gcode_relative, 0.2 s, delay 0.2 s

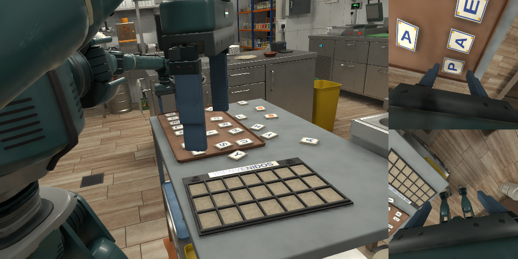R 412 -61 302, 0 0 -100, 0 -100 0, 110. L 0 800 39, -1 0 -100, -84 -54 1, 64. Base. Camera 488 -353 404, -29 89 -36, 96 28 -9

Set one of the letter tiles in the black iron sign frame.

T2 G91 G1 X-0.6 Y0.8 Z-7.1 A0.0 B0.0 C0.5 S64.2
